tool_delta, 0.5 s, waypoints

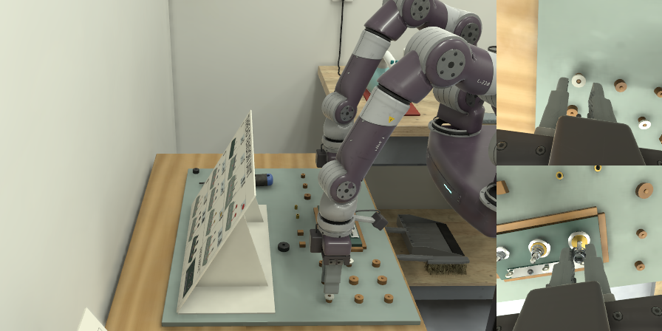R 211 703 1272, 0 100 0, -2 0 100, 16. L 165 721 944, -1 100 0, -1 0 100, 27. Base. Camera 781, 0 44 90, 100 0 0

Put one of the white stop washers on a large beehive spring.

R500500516500500500497 L500500522499500500500 B500500500
